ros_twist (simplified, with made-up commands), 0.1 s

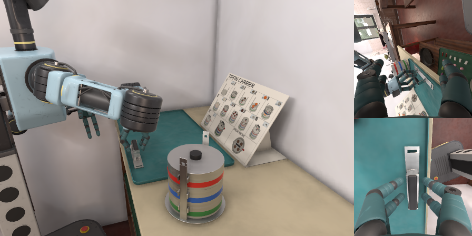R 323 -190 56, 0 0 -100, -93 37 1, 36, tips 19 -26 131, 19 26 131, -19 26 131, -19 -26 131. L 218 5 107, -20 -89 -42, 27 36 -89, 112, tips 19 66 131, 19 -66 131, -19 -66 131, -19 66 131. Base. Camera -61 -971 523, 56 74 -38, 79 -61 -1

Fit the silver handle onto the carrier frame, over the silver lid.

right_twist: {linear: {x: 0.000, y: 0.000, z: 0.000}, angular: {x: 0.00, y: 0.00, z: 0.00}}
right_gripper: {position: 0.027}
right_thumb: {thumb_x: 0.000, thumb_y: 0.000, thumb_z: 0.000}
right_index: {index_x: 0.000, index_y: 0.000, index_z: 0.000}
right_middle: {middle_x: 0.000, middle_y: 0.000, middle_z: 0.000}
right_ring: {ring_x: 0.000, ring_y: 0.000, ring_z: 0.000}
left_twist: {linear: {x: 0.000, y: 0.000, z: 0.000}, angular: {x: 0.00, y: 0.00, z: 0.00}}
left_gripper: {position: 0.112}
left_thumb: {thumb_x: 0.000, thumb_y: 0.000, thumb_z: 0.000}
left_index: {index_x: 0.000, index_y: 0.000, index_z: 0.000}
left_middle: {middle_x: 0.000, middle_y: 0.000, middle_z: 0.000}
left_ring: {ring_x: 0.000, ring_y: 0.000, ring_z: 0.000}
cmd_vel: {linear: {x: 0.000, y: 0.000}, angular: {z: 0.00}}
